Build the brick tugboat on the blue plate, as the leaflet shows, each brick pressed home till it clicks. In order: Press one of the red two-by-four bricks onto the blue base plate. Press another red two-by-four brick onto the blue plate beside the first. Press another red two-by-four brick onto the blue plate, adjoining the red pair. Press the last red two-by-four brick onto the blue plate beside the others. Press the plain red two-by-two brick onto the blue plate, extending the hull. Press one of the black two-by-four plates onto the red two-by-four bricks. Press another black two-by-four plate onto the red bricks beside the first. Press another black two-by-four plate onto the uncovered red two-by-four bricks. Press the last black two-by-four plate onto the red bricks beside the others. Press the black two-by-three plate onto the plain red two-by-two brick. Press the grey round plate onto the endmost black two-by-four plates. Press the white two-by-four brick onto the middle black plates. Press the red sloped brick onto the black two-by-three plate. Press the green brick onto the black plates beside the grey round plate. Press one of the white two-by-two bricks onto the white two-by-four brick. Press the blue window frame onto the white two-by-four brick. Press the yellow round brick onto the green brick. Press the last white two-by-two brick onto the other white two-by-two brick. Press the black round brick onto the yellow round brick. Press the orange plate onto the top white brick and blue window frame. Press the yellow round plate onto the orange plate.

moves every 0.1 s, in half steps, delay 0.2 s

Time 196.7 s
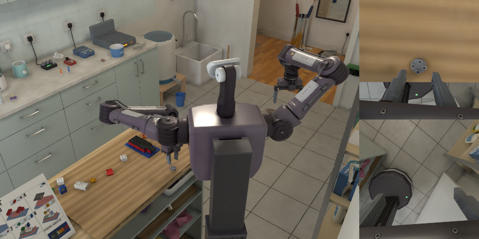C535 R633737632500600500600500506110e649656558 L488802593500600501568499573040e422711571

hold
hold
hold
L500500500
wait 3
L500498498500488500500
L500498498500472502500
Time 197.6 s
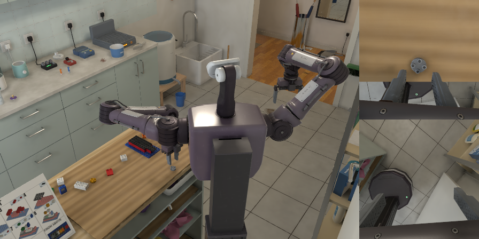C535 R633737632500600500600500506110e649656558 L488803593501600500568499573040e422711571

Re499500506 L498500498500462502500e504488509
L498500500500454500500
Re499500504 L500498500500446500500e502492502
L498502498500444500500
L498514498500450500500
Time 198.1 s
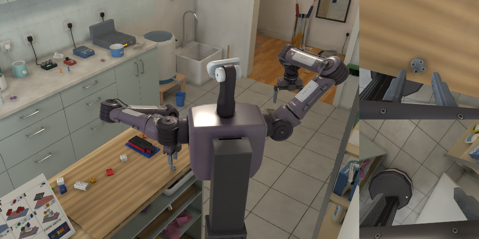C535 R633737632500600500600500506110e649656558 L488803593500600500541500591040e422710572

L498528498500458500500
L498536498500474500500
L498540498
L498530498
L500516498500502500460
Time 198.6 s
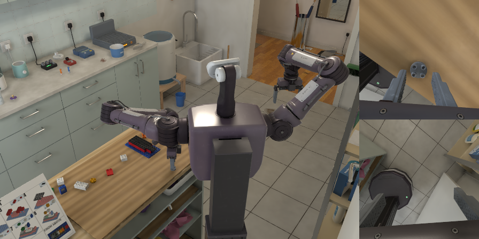C535 R633737632500600500600500506110e649656558 L488809593500600500505500600040e423713572

L500508498
L500504498
hold
hold
hold
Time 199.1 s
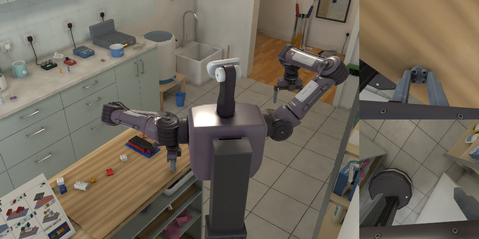C535 R633737632500600500600500506110e649656558 L488813593500600499506501600025e423715573

hold
L490482508500502500500
L475466521500508500500
L453464543500516500500
L433468561500520500500e484476470
L419468574500524500500e486476472
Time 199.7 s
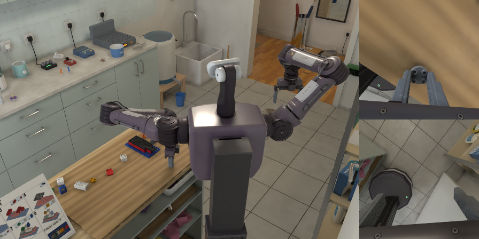C535 R633737632500600500600500506110e649656558 L484809597500600499510501599025e422713571

L414470581502528500500e490482479
L411476582502528500500
L411484582500528500500
L411492584500530500500
L411496582502530502500
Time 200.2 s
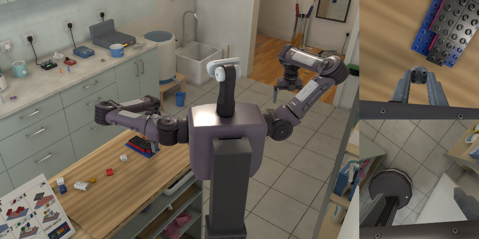C535 R633737632500600500600500506110e650656558 L461801619500600500534500594025e418708564

L417498577502528502500
L424500571502524500500e523492542
L435500559502520500500
L448496548502518502500
L464498533500514502500
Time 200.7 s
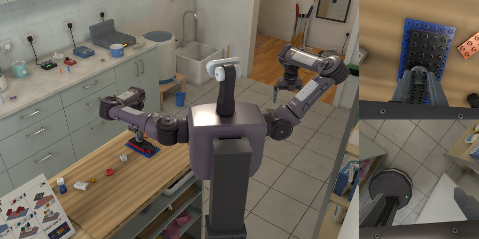C535 R633737632500600500600500506110e650656558 L438801641500600499556500583025e422706572

L476498523500508500500
L487498511502504500500
L493498505502502500500
hold
hold
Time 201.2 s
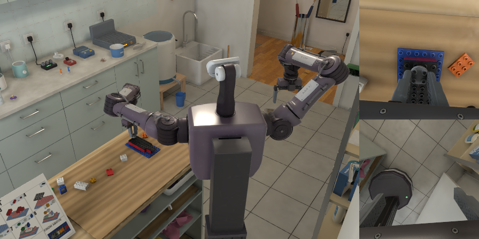C535 R633737632500600500600500506110e650656558 L430801648500600500564500577025e427706578

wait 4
L501498496
hold
hold
hold
L503506497
